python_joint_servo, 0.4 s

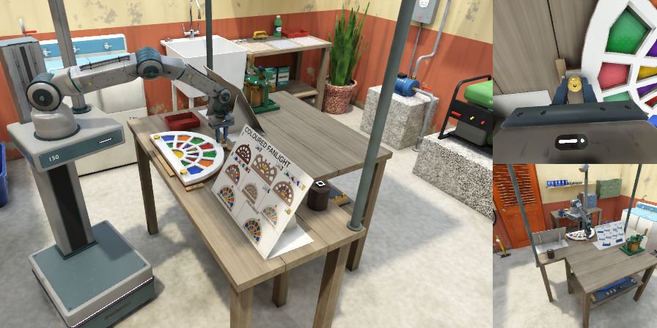R joints -57 72 22 58 -27 55 97, 317 617 52, 0 0 -100, -29 -96 0, 25. Torso joints 615. Base. Camera 1473 -387 870, -60 61 -53, 70 71 3
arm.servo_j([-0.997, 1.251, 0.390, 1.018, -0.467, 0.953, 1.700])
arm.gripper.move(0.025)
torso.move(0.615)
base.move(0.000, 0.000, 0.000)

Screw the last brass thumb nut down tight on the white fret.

arm.servo_j([-0.979, 1.252, 0.431, 1.028, -0.516, 0.950, 1.425])
arm.gripper.move(0.040)
